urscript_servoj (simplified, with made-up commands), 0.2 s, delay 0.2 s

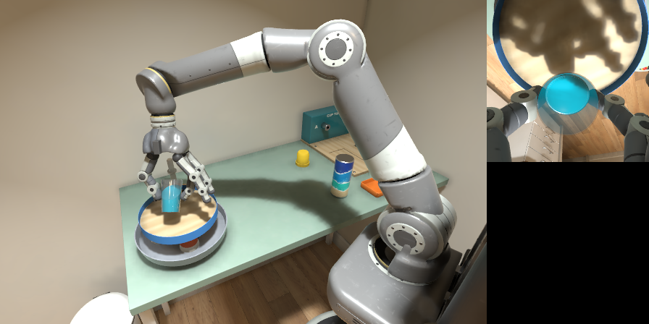R joints 0 30 35 80 -29 93 141, 555 290 185, -19 20 -96, -74 -68 0, 47, tips 0 -38 176, 30 100 174, 0 33 178, -30 100 173. Torso joints 629. Base. Camera 3 535 614, 63 -58 -52, -70 -71 -5
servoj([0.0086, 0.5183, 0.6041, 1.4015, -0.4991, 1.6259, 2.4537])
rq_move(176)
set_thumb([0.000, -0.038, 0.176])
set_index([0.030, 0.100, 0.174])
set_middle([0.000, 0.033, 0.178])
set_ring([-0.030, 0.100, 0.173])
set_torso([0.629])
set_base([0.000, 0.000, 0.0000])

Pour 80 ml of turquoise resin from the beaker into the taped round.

servoj([0.0988, 0.6133, 0.6417, 1.3525, -0.3716, 1.7166, 2.3151])
rq_move(201)
set_thumb([0.000, -0.033, 0.175])
set_index([0.030, 0.101, 0.174])
set_middle([0.000, 0.027, 0.176])
set_base([0.000, 0.000, 0.0004])
